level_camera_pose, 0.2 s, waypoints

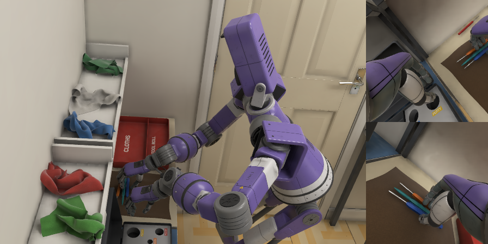R -107 1278 1267, -24 97 2, -97 -24 -10, 23, tips 15 28 125, 21 66 126, 4 66 125, -12 66 122. L -46 1182 1059, -8 100 1, 99 8 -12, 23, tips 15 -28 124, 21 -66 126, 4 -66 125, -12 -66 122. Base. Camera 1305, 6 59 80, 100 -9 0
R473819567476597502403476490023t500500500i500500500m500500500r500500500 L489796515492600501599508488023t500500500i500500500m500500500r500500500 B500500500

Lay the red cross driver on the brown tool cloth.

R472815567477597502403477490044t500487500i500513500m500513500r500511500 L489796515492600501599508488024
